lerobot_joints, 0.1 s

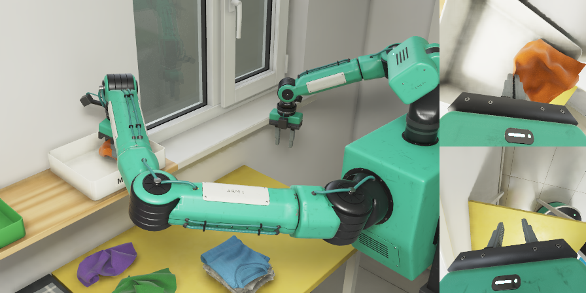R joints 104 35 -121 82 105 -69 -75, 682 -256 943, 0 0 -100, -90 -43 0, 40. L joints 105 56 -88 81 90 -94 48, 682 434 1170, 22 1 -98, 38 -92 8, 3. Torso joints 650. Base. Camera -458 1077 1907, 65 -58 -49, -67 -75 0
{"right_j1.pos": 103.7, "right_j2.pos": 35.5, "right_j3.pos": -121.1, "right_j4.pos": 81.6, "right_j5.pos": 105.3, "right_j6.pos": -69.0, "right_j7.pos": -75.1, "right_grip.pos": 36, "left_j1.pos": 104.9, "left_j2.pos": 56.0, "left_j3.pos": -87.6, "left_j4.pos": 81.1, "left_j5.pos": 90.1, "left_j6.pos": -94.2, "left_j7.pos": 47.8, "left_grip.pos": 3, "t1.pos": 649.9, "forward.pos": 0.0, "left.pos": 0.0, "turn_left.pos": 0.0}

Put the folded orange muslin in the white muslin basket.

{"right_j1.pos": 103.7, "right_j2.pos": 35.5, "right_j3.pos": -121.1, "right_j4.pos": 81.6, "right_j5.pos": 105.3, "right_j6.pos": -69.0, "right_j7.pos": -75.1, "right_grip.pos": 36, "left_j1.pos": 104.0, "left_j2.pos": 58.1, "left_j3.pos": -87.2, "left_j4.pos": 81.9, "left_j5.pos": 90.2, "left_j6.pos": -93.4, "left_j7.pos": 46.6, "left_grip.pos": 4, "t1.pos": 649.9, "forward.pos": -0.1, "left.pos": 0.1, "turn_left.pos": 0.0}
